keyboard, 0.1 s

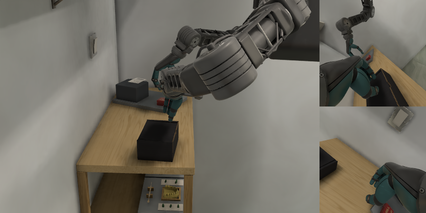R 19 460 1457, 5 100 -3, -100 5 3, 30, tips 15 24 124, 21 69 125, 4 70 125, -12 70 122. L 36 475 1174, -20 96 21, -17 18 -97, 23, tips 15 -29 124, 21 -66 125, 4 -68 125, -12 -68 122. Base. Camera 1473, 0 35 94, 100 1 0

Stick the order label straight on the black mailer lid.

R> a8 r1 w20 k1 e5 l2 x1 L> thumb 0 6 2 index 0 -3 0
